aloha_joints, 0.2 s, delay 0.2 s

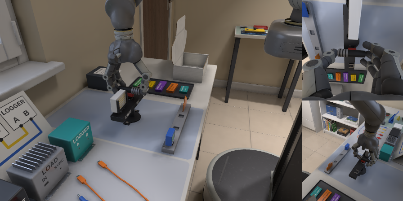R joints -36 51 4 82 -18 57 15, 555 400 132, -2 -1 -100, 98 18 -2, 83, tips 0 -57 176, 30 37 177, 0 50 179, -30 37 177. Torso joints 803. Base. Camera 144 963 477, 43 -75 -50, -87 -49 -1
[-0.634, 0.885, 0.062, 1.424, -0.318, 0.998, 0.263, 0.55, 0.000, -0.057, 0.176, 0.030, 0.037, 0.177, 0.000, 0.050, 0.179, -0.030, 0.037, 0.177, 0.803, 0.000, 0.000, 0.000]

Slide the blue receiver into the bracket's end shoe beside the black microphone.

[-0.640, 0.826, 0.062, 1.456, -0.323, 1.028, 0.258, 0.65, 0.000, -0.063, 0.176, 0.030, 0.058, 0.178, 0.000, 0.058, 0.178, -0.030, 0.058, 0.178, 0.803, 0.000, 0.000, 0.000]
